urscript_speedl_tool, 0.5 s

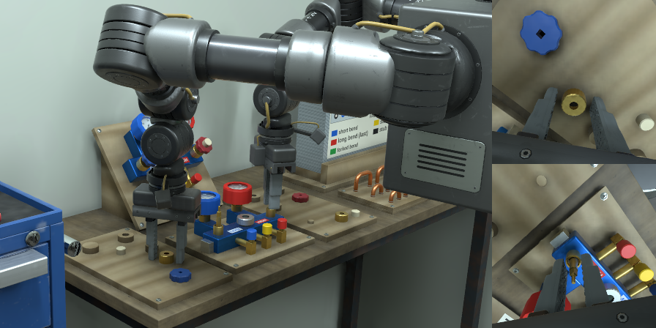R 72 533 1512, 0 100 0, 33 0 -95, 18. L -117 581 1342, 0 100 0, -98 0 21, 40. Base. Camera 595, 1 29 96, 100 -4 0

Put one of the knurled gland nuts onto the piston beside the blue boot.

speedl(in_tool([0.000, 0.000, 0.000, 0.00, 0.00, 0.00]), a=5) # right
rq_move(212) # right
speedl(in_tool([0.000, 0.000, 0.001, 0.00, 0.00, 0.00]), a=5) # left
rq_move(219) # left
set_base([0.000, 0.000, 0.000])
